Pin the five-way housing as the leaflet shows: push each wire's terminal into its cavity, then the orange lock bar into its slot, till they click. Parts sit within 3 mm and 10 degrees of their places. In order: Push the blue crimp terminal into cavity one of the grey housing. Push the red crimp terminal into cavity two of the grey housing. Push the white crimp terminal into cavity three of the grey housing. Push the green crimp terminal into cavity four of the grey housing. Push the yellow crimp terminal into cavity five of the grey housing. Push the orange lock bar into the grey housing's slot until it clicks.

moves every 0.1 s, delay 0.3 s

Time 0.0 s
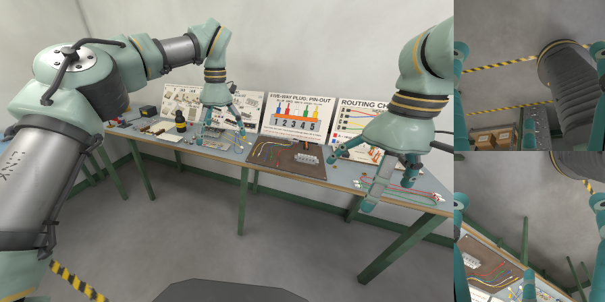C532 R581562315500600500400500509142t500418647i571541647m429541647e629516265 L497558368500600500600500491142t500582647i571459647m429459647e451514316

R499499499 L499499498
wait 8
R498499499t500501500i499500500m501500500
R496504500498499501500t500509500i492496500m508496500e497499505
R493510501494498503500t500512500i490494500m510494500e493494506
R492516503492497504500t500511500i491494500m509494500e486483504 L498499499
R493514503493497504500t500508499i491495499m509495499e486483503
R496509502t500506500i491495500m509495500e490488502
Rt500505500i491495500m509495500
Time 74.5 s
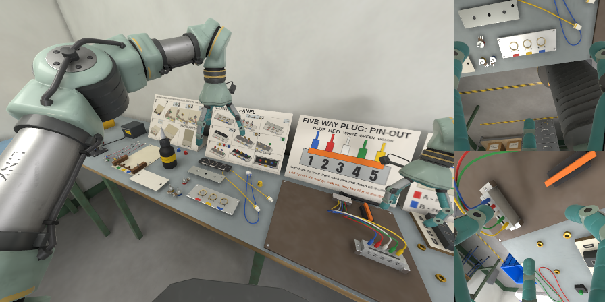C532 R635602329479595477597522502094t500445647i548527647m452527647e638544270 L497558368500600500600500491142t500582647i571459647m429459647e450514316

R501531508516469493500
R499524502513476494500
R498514500509485496500
R498506499505492498500
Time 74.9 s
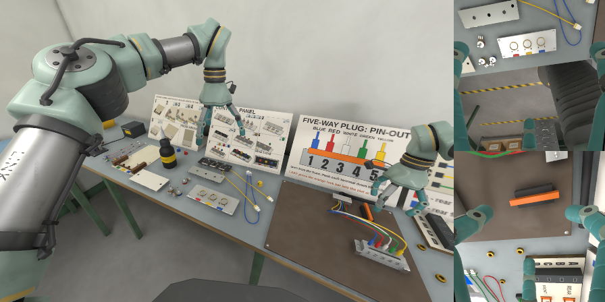C532 R639614339496600493588507547094t500445647i548527647m452527647e637548273 L497558368500600500600500491142t500582647i571459647m429459647e450514316

hold
hold
hold
hold
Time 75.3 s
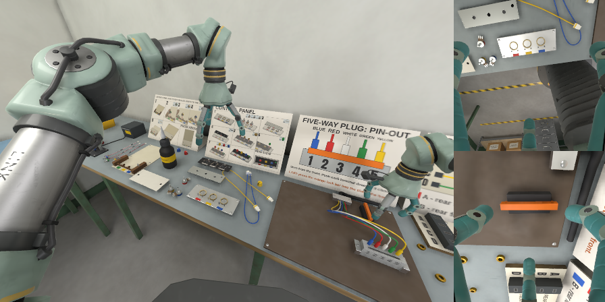C532 R639618340500600500581500559094t500445647i548527647m452527647e639550270 L497558368500600500600500491142t500582647i571459647m429459647e450514316

hold
R499505498
R500510498
R500515498
R500514499
hold
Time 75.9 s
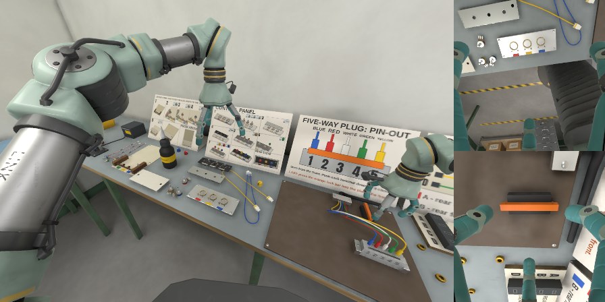C532 R639619340500600500581500559094t500445647i548527647m452527647e640551269 L497558368500600500600500491142t500582647i571459647m429459647e450514316

R499504499
hold
hold
hold
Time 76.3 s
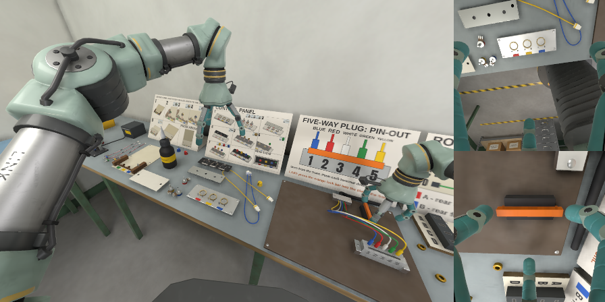C532 R639624339500600500581500559094t500445647i548527647m452527647e640553269 L497558368500600500600500491142t500582647i571459647m429459647e450514316

Rt500504500i496498500m504498500
Rt500505500
Ri496498500m504498500
Rt500501500
Rt500503500i494496500m506497500
hold
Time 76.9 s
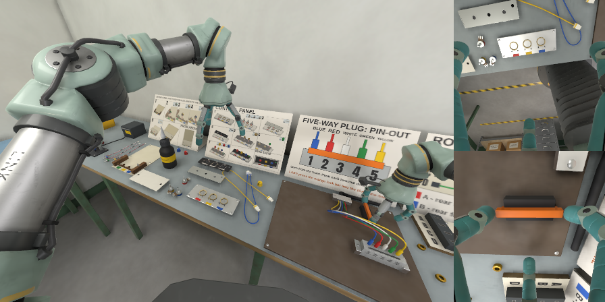C532 R639624340500600500581500559089t500448647i545526647m455526647e640553269 L497558368500600500600500491142t500582647i571459647m429459647e450514316

Rt500505499i493495499m505497499
Rt500507499m504498499
Rt500506500
Rt500504500i498495500m500500501
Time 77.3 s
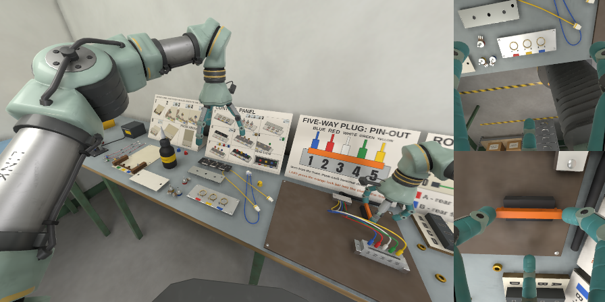C532 R639624340500600500581500559083t500448647i543526647m460523647e640553269 L497558368500600500600500491142t500582647i571459647m429459647e450514316

Rt500503500m498501501
R499496499i499495500m497501500
R499493499t500502500i499496500m498501500
R499489499m498501500
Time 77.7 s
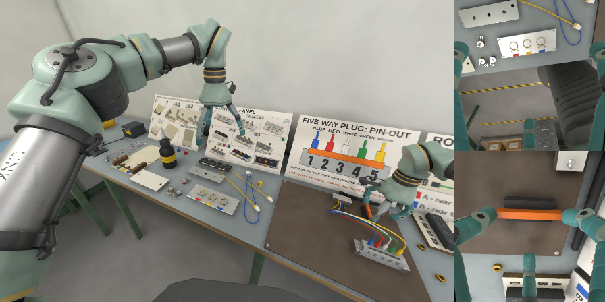C532 R639624340500600500581500559079t500449647i542527646m463522646e640553269 L497558368500600500600500491142t500582647i571459647m429459647e450514316

R499486499i498497500
R498482499
R498481499t500503500i497496500m501500500
R498484499t500504500i496495500m502499500
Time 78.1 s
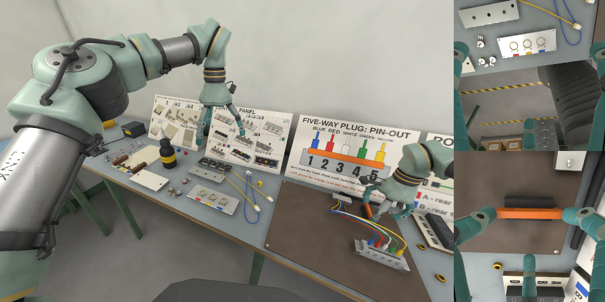C532 R639623340500600500581500559082t500449647i544526647m460523647e640553269 L497558368500600500600500491142t500582647i571459647m429459647e450514316

Rt500505500i495495500
Rt500504500
Ri497495500
Rt500503500i498496500m499500500
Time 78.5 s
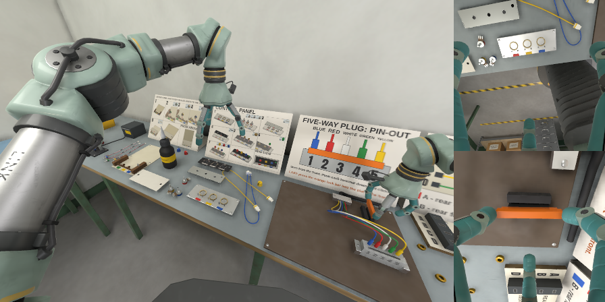C532 R639618340500600500581500559082t500449647i544526647m460523647e640551269 L497558368500600500600500491142t500582647i571459647m429459647e450514316

Rt500502500m498501500
R499495499500502500500i498497500
R499489499500506500500
R499481499500513500500t500504500i496496500m501500500
R499472498500520500500t500505499i494495499m503498499
R497463495500525500500t500506499i493494499e497481500
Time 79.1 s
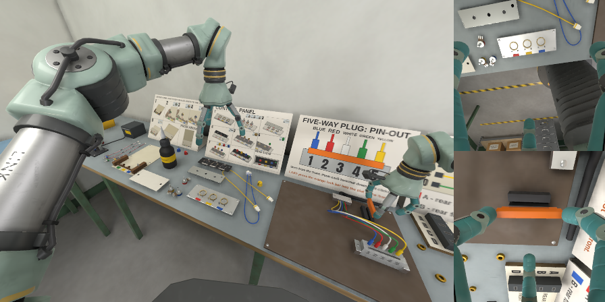C532 R639617340500600500581500559083t500449647i544526647m460523647e640550269 L497558368500600500600500491142t500582647i571459647m429459647e450514316

R494455490499528501500i494494499e498479496
R487454481499529501500t500504500i497494500m500500501
R481460471499530501500t500503500i498495500m498501501
R475471462499530500500t500502500i498496500
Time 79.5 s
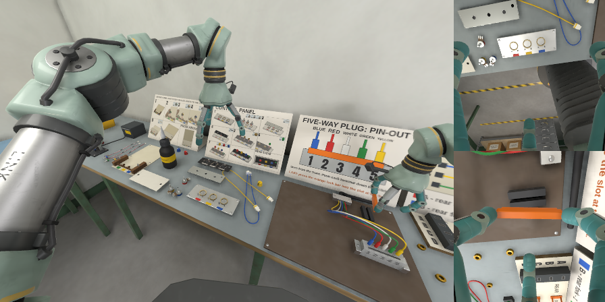C532 R639610339500600500590500543080t500449647i543526647m462522646e640547268 L497558368500600500600500491142t500582647i571459647m429459647e450514316

R471483456499530500500m498501500
R469491453499529501500i498497500m498501500
R468496451499529501500t500502500
R468497451499529501500m499501500
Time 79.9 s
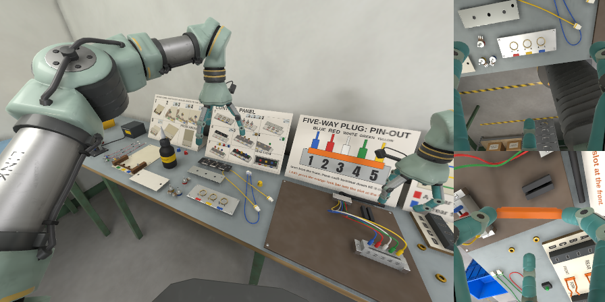C532 R634597332499600499599501512081t500449647i543526647m461522647e642542262 L497558368500600500600500491142t500582647i571459647m429459647e451514316

R468498450499530501500t500503500i497496500m501500500
R468500451499530501500t500505500i495495499m502499500
R468503452499530501500t500506500i494494499m503498500
R472513458499529501500i495494499
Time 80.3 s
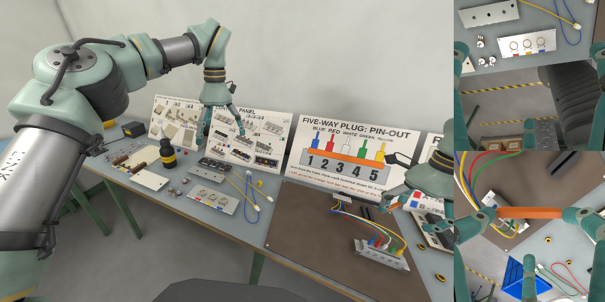C532 R624595317498600499598502480083t500449647i543526647m459523647e646545250 L497558368500600500600500491142t500582647i571459647m429459647e451514316

R477526467499529501500t500504500i497495500m501500500
R485536480499529501500t500503500i498496500m499501500
R493539493499530501500m498501500
R499534502499527501500t500502500
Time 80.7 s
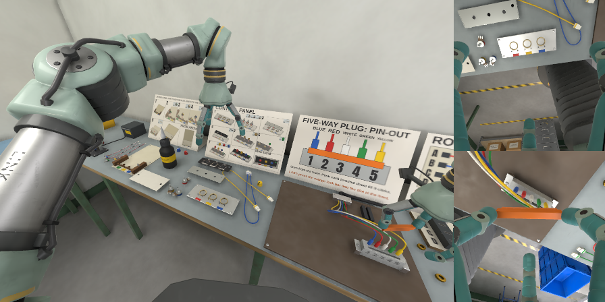C532 R615597303497600500586502449080t500449647i543526647m462522647e649550241 L497558368500600500600500491142t500582647i571459647m429459647e451514317

R502527506500523501500i498497500m498501500
R502518505500516501500
hold
R500503500500504500500t500504500i496495500m501499500
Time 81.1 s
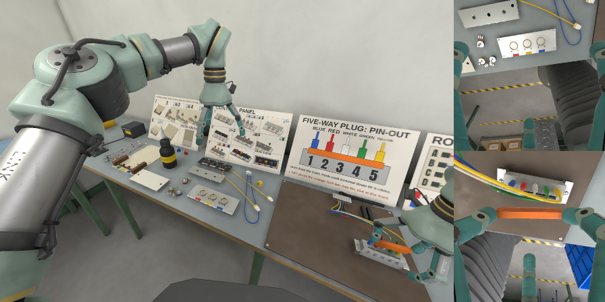C532 R611609298496600500566502425082t500449647i543526647m461523647e650554238 L497558368500600500600500491142t500582647i571459647m429459647e451514317

Rt500505499i495494499m503498499
hold
Rm502499500
Rt500503500i497495500m499501501
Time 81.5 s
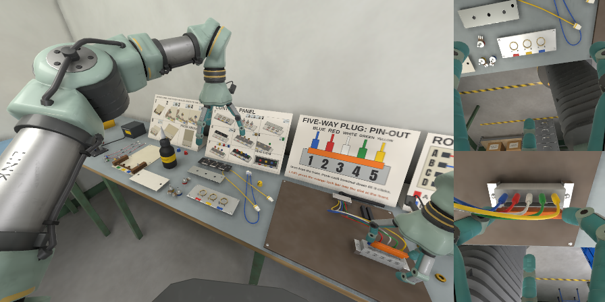C532 R612613300495600500555503416083t500449647i543526647m460523647e650556239 L497558368500600500600500491142t500582647i571459647m429459647e451514316

R498501500500498498500i498496500m498502501
R498503501499497496500t500502500i498497500m498502500
R498505501i498497500m498501500
R498504501
R499504500
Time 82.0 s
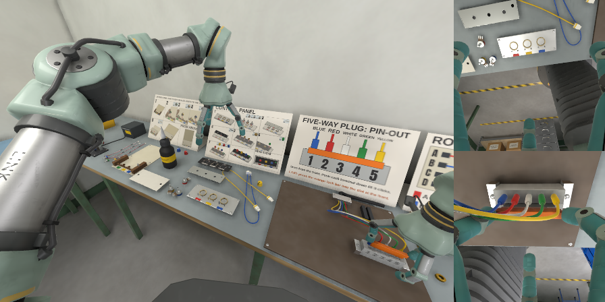C532 R612614300496600500555502416082t500449647i543526647m461523647e650556239 L497558368500600500600500491142t500582647i571459647m429459647e451514317

R499503499t500504500i496496500m501499500
Rt500505500i496495500m502499500
hold
R499500499t500504500
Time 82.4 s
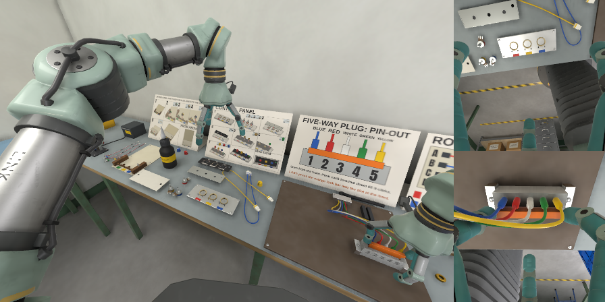C532 R612616300499600499556500417083t500449647i543526647m460523647e649555241 L497558368500600500600500491142t500582647i571459647m429459647e451514316

Rt500503500i497495500m499500500
Ri497496500
Rt500502500i498497500m498501500
R499497499
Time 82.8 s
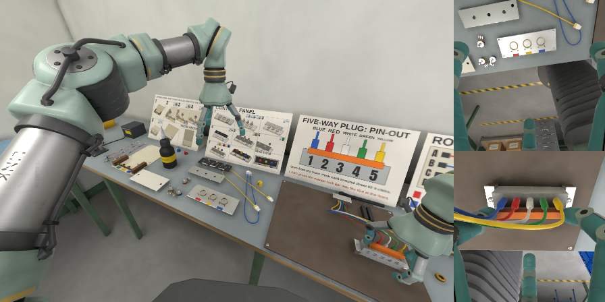C532 R612616300499600499556500417081t500449647i543526647m461523647e649556241 L497558368500600500600500491142t500582647i571459647m429459647e451514317

R499492498
R499490498
Rt500504500i496495499m502499500
Rt500505500i495494499m503498500
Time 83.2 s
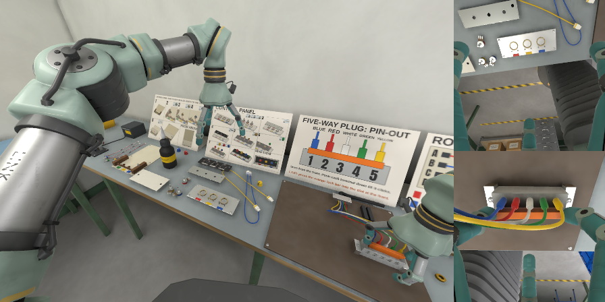C532 R612616300499600499556500417083t500449647i544526647m460523647e649556241 L497558368500600500600500491142t500582647i571459647m429459647e451514317

hold
Rt500504500m501500500
Rt500503500i497495500m499501500
Ri498496500m498501500
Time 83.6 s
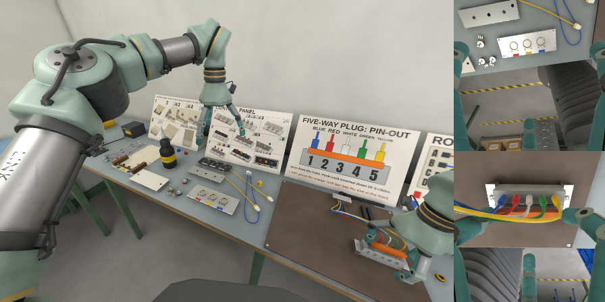C532 R612614300499600499556500417081t500449647i543526647m462522647e649555241 L497558368500600500600500491142t500582647i571459647m429459647e451514317

R498500500499500498500t500502500i498497500m498501500
R498501500499499497500m498501500
R498503500499499497500
R499503500t500504500i497496500m501500500
R499504499t500505499i495495499m503499499
R499503499500500499500t500506499i494494499m504498499
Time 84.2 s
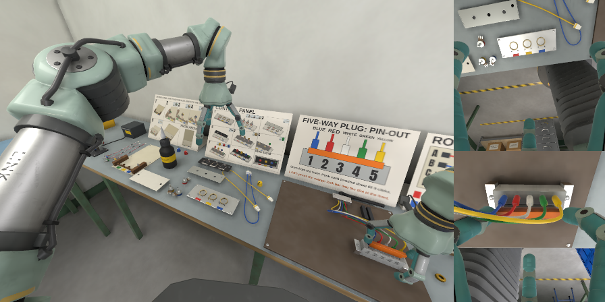C532 R612615300501600498557498418083t500449647i543526647m460523647e649555242 L497558368500600500600500491142t500582647i571459647m429459647e451514317

R499502499i495494499m502499499
Rt500504500i497495500m499500501
Rt500503500m498501501
Rt500502500i498496500m497501501
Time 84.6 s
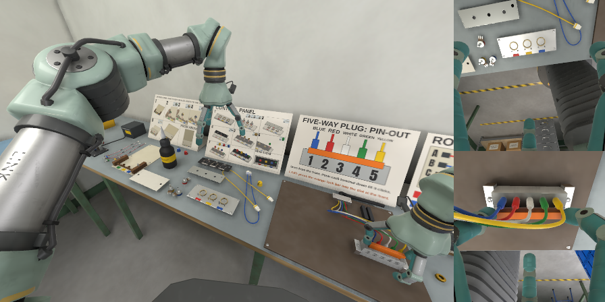C532 R612616300502600498557497418080t500450646i543526647m463522646e649555242 L497558368500600500600500491142t500582647i571459647m429459647e451514316

Rm498501500
Rt500501500
R499497499i498497500
R499493498m499501500
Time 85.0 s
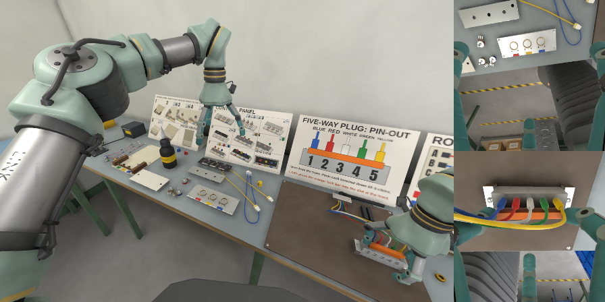C532 R612616300502600498557497418082t500450646i544526647m460523647e649555243 L497558368500600500600500491142t500582647i571459647m429459647e451514317

R499490498t500502500i498496500
Rt500504500i496495500m501499500
Rt500505500i495494500m503498500
Rt500506500i494494499m504498499
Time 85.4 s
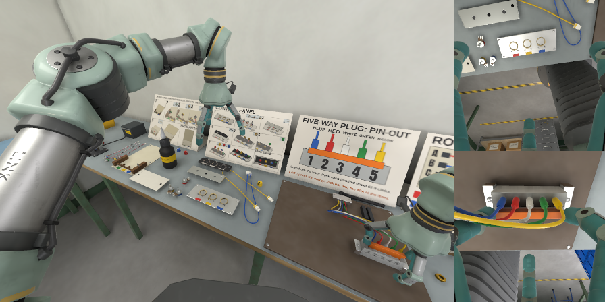C532 R612616300502600498557497418083t500449646i544526647m459524647e649555243 L497558368500600500600500491142t500582647i571459647m429459647e451514316

Rt500505500i495495499m502499500
Rt500504500i496495499
Rt500503500i498496500m498501500
R499500500499501499500t500502500e499495505
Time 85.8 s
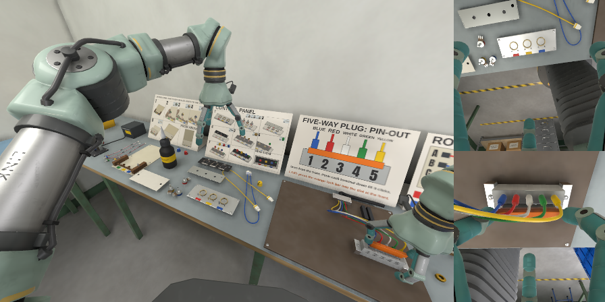C532 R612614300502600498557497418080t500449647i543526647m462522646e649555242 L497558368500600500600500491142t500582647i571459647m429459647e451514316

R499501501498501498500i498497500m497501500
R498502501498501498500m498501500
R498503500
R499504499t500503500i496496500m501500500
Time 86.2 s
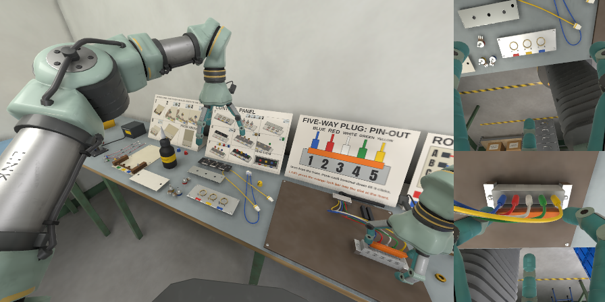C532 R612615300503600497557496418082t500449647i544526647m461523646e649555243 L497558368500600500600500491142t500582647i571459647m429459647e451514316

R499504499t500504500i495495500m502499500
Rt500505500m503498500
R499501499m502499500
Rt500503500i497495500m501500500
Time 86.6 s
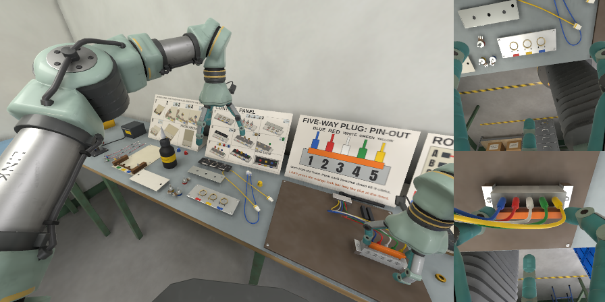C532 R612616300504600496556494417083t500449647i543526647m460523646e649553244 L497558368500600500600500491142t500582647i571459647m429459647e451514316

Ri497496499m499501500
Ri498496499m498501500
Rt500502500
R499497498t500502500i498497500m498501500
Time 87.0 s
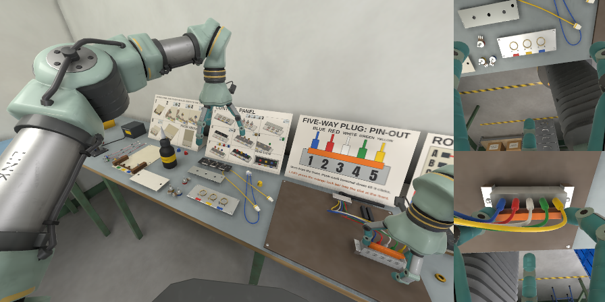C532 R612617301504600496556494417081t500450647i543526647m462522646e649554245 L497558368500600500600500491142t500582647i571459647m429459647e451514317

R499492498
R499490498
Rt500503500i495495500m501499500
Rt500505500i494494500m503498500
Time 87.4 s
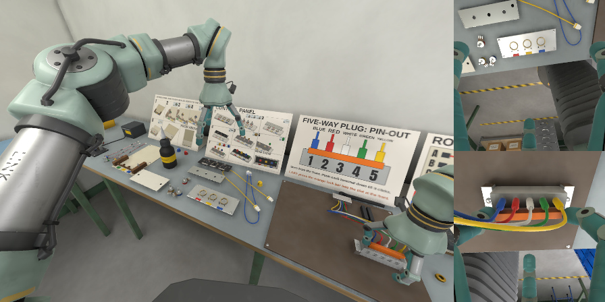C532 R612617300504600496556494417083t500449647i544526646m460523646e649554244 L497558368500600500600500491142t500582647i571459647m429459647e451514317

hold
hold
Rt500504499i496495499m499500500
Rt500503499i498496499m498501500
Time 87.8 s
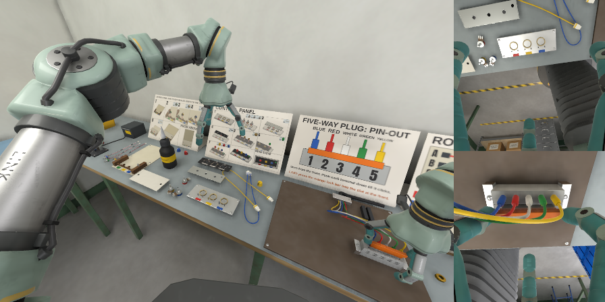C532 R612615300504600496556494417081t500449647i543526647m461522646e649553244 L497558368500600500600500491142t500582647i571459647m429459647e451514316

R499500500499500498500t500502500
R499501500499500497500i498497500m498502500
R499503500
R499503500m499501500
R499504499t500504500i495495500m502499500
R499504499t500506500i494494500m503498500
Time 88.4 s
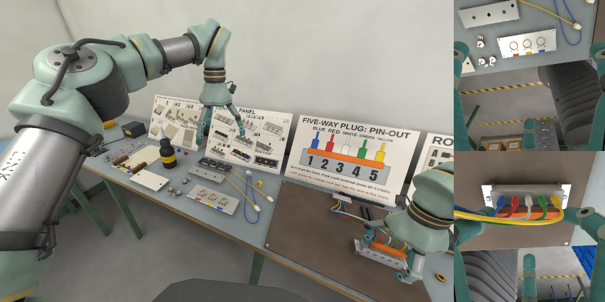C532 R612615300506600495556492417083t500449647i544526646m460523646e648553245 L497558368500600500600500491142t500582647i571459647m429459647e451514317

Ri493494500m504498500
Rt500505500i495495500m502499500
Rt500503499i496495499m499500500
Ri498495499m498501500
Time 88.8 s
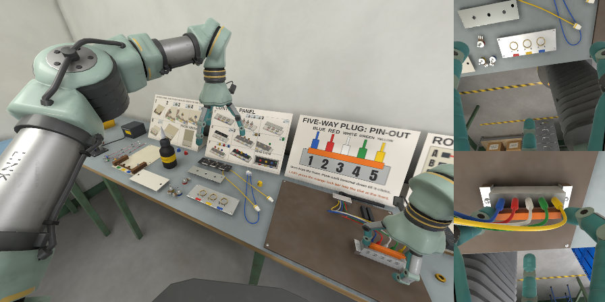C532 R612617300507600495556492417081t500449647i543526647m461522646e648553246 L497558368500600500600500491142t500582647i571459647m429459647e451514316

Rt500502499i498496499m497501500
Rt500502500i498497500
R499500499t500506500i494494500m502499500
R499502500t500507500i492493500m505498500
R500504500t500508499i492493499m505497499
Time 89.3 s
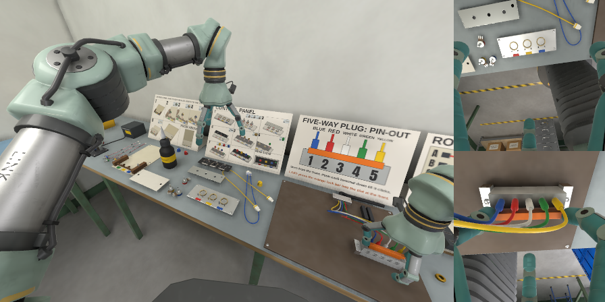C532 R612617300507600495556492417081t500449646i543526646m461522646e648553246 L497558368500600500600500491142t500582647i571459647m429459647e451514316

R500505500i492492499
R499505499i493492499
R499505499t500505500i494492499
R499505498t500503501i497493500m498501501
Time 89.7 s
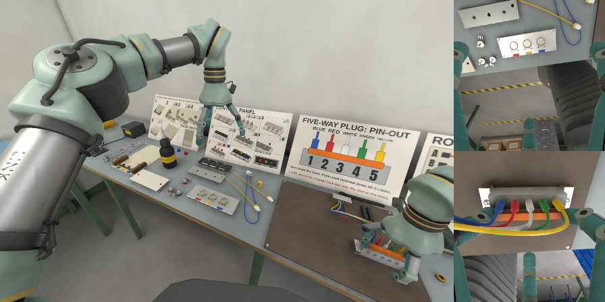C532 R612618301507600495556492417078t500450647i542526647m464521646e648554246 L497558368500600500600500491142t500582647i571459647m429459647e451514316

R500505498i498494500m497502501
R500503498t500501501i498495500m496502501
R500499498t500501500i498496500m497502500
R500497499m497502500
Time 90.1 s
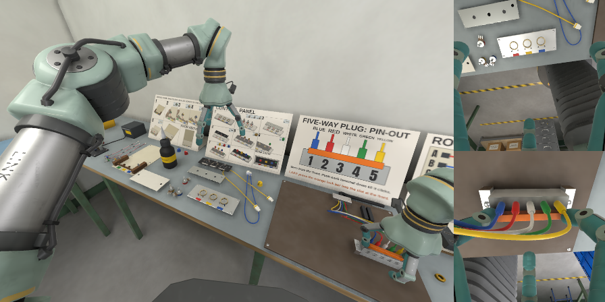C532 R612619301507600496556493417076t500451646i542526646m465520646e649554246 L497558368500600500600500491142t500582647i571459647m429459647e451514317

R499497499
R499497499t500503500i497495500m501500500
Rt500506500i494493500m504498500
Ri494493499m505497499
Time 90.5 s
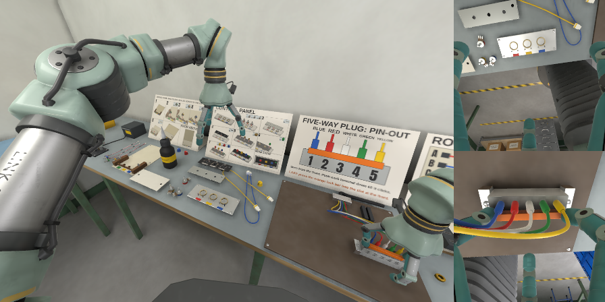C532 R612619301506600496556493417080t500450646i542526647m461522646e649554246 L497558368500600500600500491142t500582647i571459647m429459647e451514317

Rt500508499i491495499m505497499
Rt500506499i494496499m502499499
R499500499t500503500i497498500m498501501
R499501498t500499500i502500500m492504501
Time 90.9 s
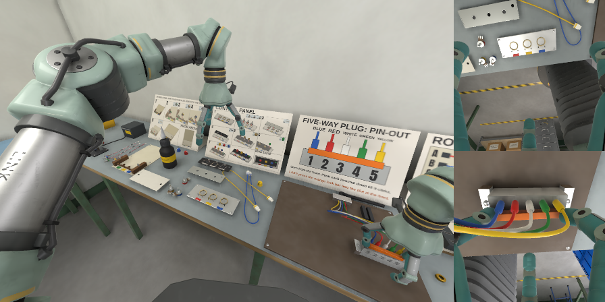C532 R612618301507600495556492417076t500451647i541524647m463521646e648554246 L497558368500600500600500491142t500582647i571459647m429459647e451514317

R499499498t500496500i506502500m489506501
R500497499t500496500i506503500
R500492499503501504500t500496500i506503500
R500488499506501507500t500498500i504502500
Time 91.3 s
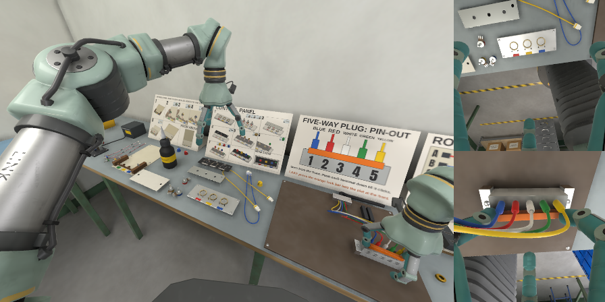C532 R612618301507600495556492418077t500451647i540524646m463521646e648554246 L497558368500600500600500491142t500582647i571459647m429459647e451514316

R500489498i501501500
R500493498504500504500
R499496499t500501500i499500500
hold
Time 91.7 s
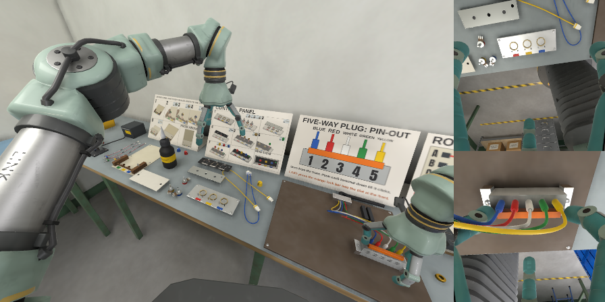C532 R612617301504600497556495417090t500446646i546527646m455526647e649554244 L497558368500600500600500491142t500582647i571459647m429459647e451514316

hold
hold
R500499500t500508500i493496500m507496500
R500499501499500500500t500512497i490494497m510494496
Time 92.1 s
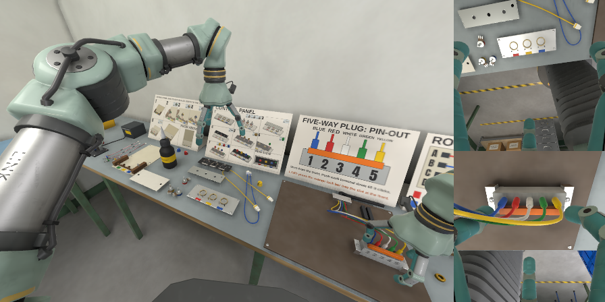C532 R612615301500600500556500417090t500447646i546527646m455526647e649555241 L497558368500600500600500491142t500582647i571459647m429459647e451514317

Rt500509497i493496497m507496497
Rt500509499i488493499m511494499
R499499500500500500500t500502498i497498498m502499498
Rt500507498i490494497m510495497
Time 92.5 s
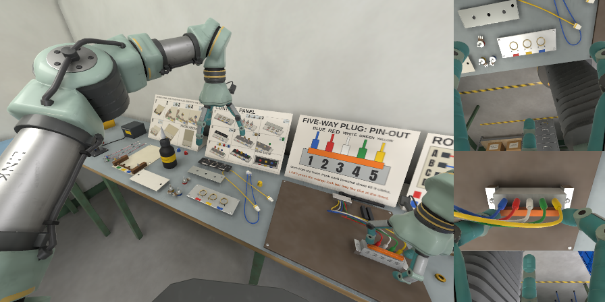C532 R612615301500600500556500417070t500457644i538522644m463521644e649555241 L497558368500600500600500491142t500582647i571459647m429459647e451514317

R500499499t500512496i485491494m515492494
R500500499t500498500i503502500m497502500
R499502499
R499504499
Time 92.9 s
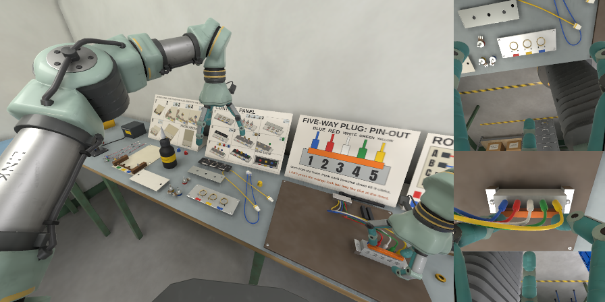C532 R612616301500600500556500417054t500463642i530517642m470517642e649555241 L497558368500600500600500491142t500582647i571459647m429459647e451514316

R499504499
R499504499
R499503499i501500500
R499503499
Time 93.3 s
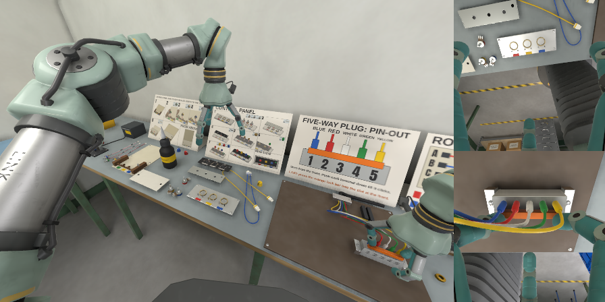C532 R612617301500600500556500417063t500460643i534520643m466520642e649555241 L497558368500600500600500491142t500582647i571459647m429459647e451514316

hold
hold
R499497499t500499500
R499492498
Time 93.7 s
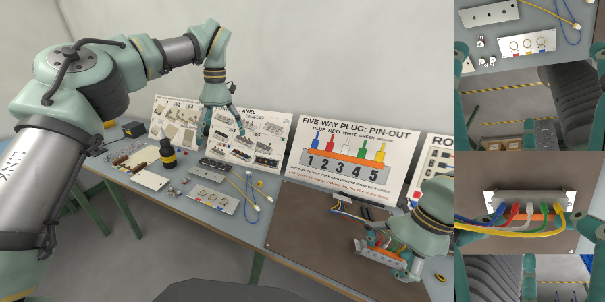C532 R613618301500600500556500417064t500460643i535520642m465520642e649556241 L497558368500600500600500491142t500582647i571459647m429459647e451514317

R499491499
hold
hold
hold
hold
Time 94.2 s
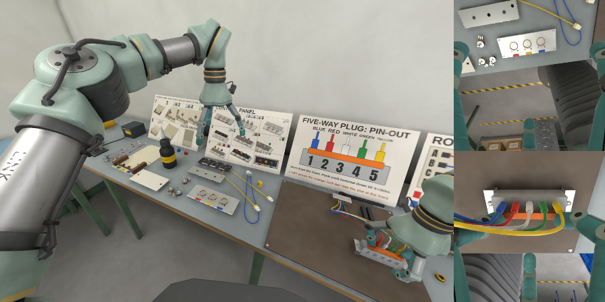C532 R612617301500600500556500417065t500459643i535520643m465520642e649555241 L497558368500600500600500491142t500582647i571459647m429459647e451514316

hold
Rt500492504i507504504m493504504
Rt500484504i514508504m485508504
Rt500483503i515509503m484509503
hold
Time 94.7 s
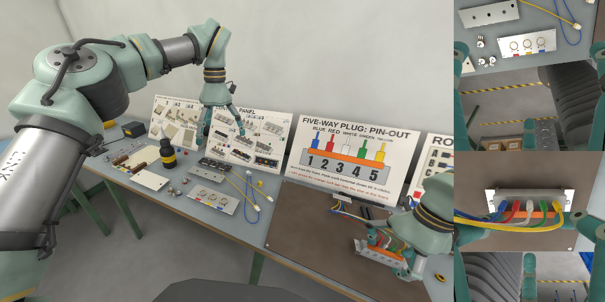C532 R612616301500600500556500417069t500457644i537521644m464521644e649555241 L497558368500600500600500491142t500582647i571459647m429459647e451514316

hold
hold
hold
hold
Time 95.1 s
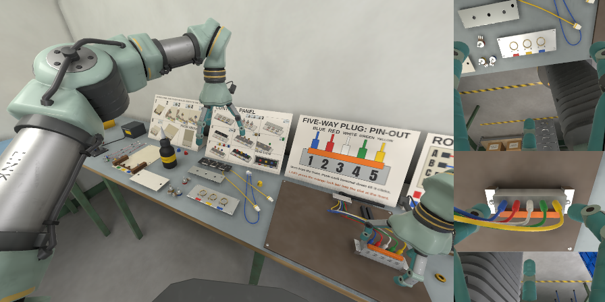C532 R612616301500600500556500417101t500441647i551529647m449530647e649555241 L497558368500600500600500491142t500582647i571459647m429459647e451514317

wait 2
R498493496
R497483492
R497467485
R498452478
R500440473
R502434470
